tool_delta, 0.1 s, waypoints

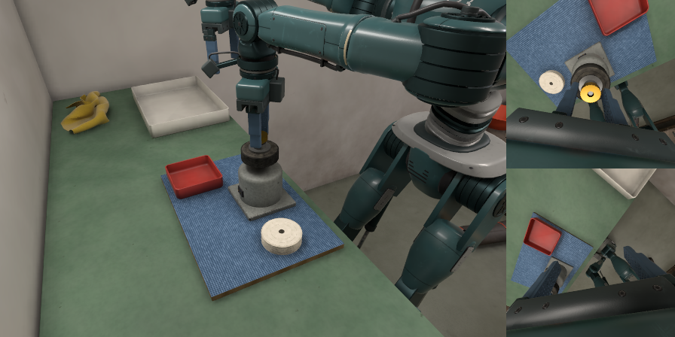R -73 243 821, 1 100 0, 33 -1 94, 110. L 3 320 588, 0 100 0, 29 0 96, 41. Base. Camera 489, -2 56 83, 100 3 0

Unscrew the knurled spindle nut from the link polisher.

R500500500500500500500 L500500500499499499460 B500500500
